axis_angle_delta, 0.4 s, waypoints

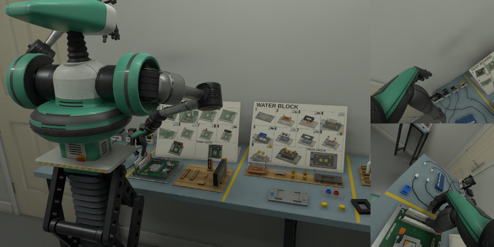R 381 27 89, -2 2 -100, 14 99 2, 17, tips 15 31 125, 23 63 125, 6 63 125, -10 40 66, -22 39 58. L 532 199 600, 0 0 -100, -100 0 0, 96, tips 15 12 123, 21 -106 124, 4 -106 125, -13 -107 122, -28 -104 102. Base. Camera -898 -684 735, 88 33 -33, 33 -94 -5

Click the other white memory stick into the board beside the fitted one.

right position: -0.4 0.3 0.9; rotation: -0.15 0.07 -0.99 26.0; gripper: 2.2; thumb: 0.0 -0.3 0.0; index: 0.0 0.3 0.0; middle: 0.0 0.2 0.0; ring: 0.0 0.0 0.0; little: 0.1 0.0 0.1
left position: 0.0 0.0 0.0
base: 0.0 0.0 0.0
